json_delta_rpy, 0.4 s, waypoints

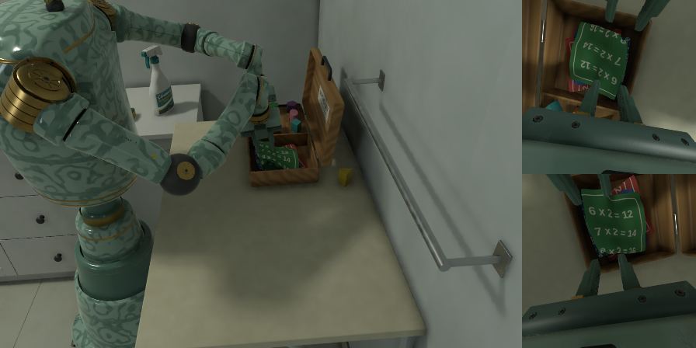R 500 12 123, 13 27 -96, 99 -2 13, 30. L 499 116 124, 12 -27 -96, -99 -1 -13, 30. Base. Camera 442 -1023 805, 3 80 -60, 100 -7 -4

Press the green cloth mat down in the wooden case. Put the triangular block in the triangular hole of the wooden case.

{"right": {"position": {"x": 15.7, "y": 11.9, "z": -26.1}, "rotation": {"roll": 1.8, "pitch": 4.2, "yaw": 1.3}}, "left": {"position": {"x": 15.4, "y": -17.5, "z": -25.8}, "rotation": {"roll": -1.8, "pitch": 4.4, "yaw": -1.0}}, "base": {"forward": 0.0, "left": -0.1, "turn_left": 0.0}}
